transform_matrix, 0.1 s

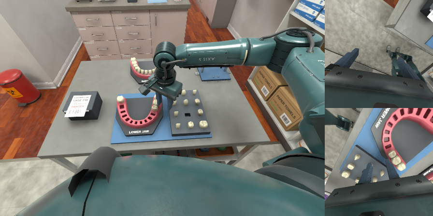R 442 -157 968, 0 0 -100, 81 58 0, 37. L 366 443 1153, 0 0 -100, 0 -100 0, 110. Base. Head -20 52. Camera 100 -25 1408, 58 -21 -79, -34 -94 0
right matrix: -0.584 0.812 -0.001 0.442 0.812 0.584 0.000 -0.157 0.001 -0.001 -1.000 0.968; gripper: 0.037
left matrix: 1.000 0.001 0.001 0.366 0.001 -1.000 0.000 0.443 0.001 0.000 -1.000 1.153; gripper: 0.110
base: 0.000 0.000 0.000
head: -0.344 0.903

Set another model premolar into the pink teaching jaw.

right matrix: -0.449 0.893 -0.001 0.425 0.893 0.449 0.000 -0.174 0.001 -0.001 -1.000 0.967
